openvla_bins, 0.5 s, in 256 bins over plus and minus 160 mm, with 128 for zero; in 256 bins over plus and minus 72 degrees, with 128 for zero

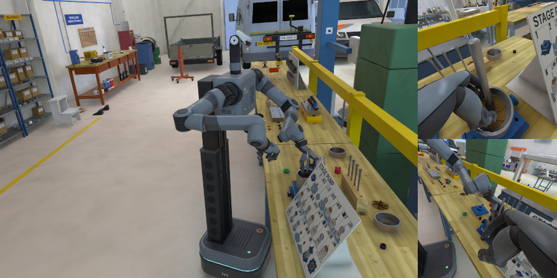R 262 91 1439, -11 70 70, 91 -21 35, 24, tips 17 26 124, 25 67 125, 6 67 125, -13 40 66. L 506 169 1577, -20 98 3, -92 -20 33, 15, tips 17 -25 123, 25 -69 125, 6 -43 72, -13 -42 62. Base. Camera 933, -7 -92 -38

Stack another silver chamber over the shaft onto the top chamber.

128 128 128 128 128 128 65 128 128 128 128 128 128 128 128 128 128 128 128 129 110 126 128 128 128 40 128 128 128 128 128 128 128 128 129 128 128 129 128 128 128
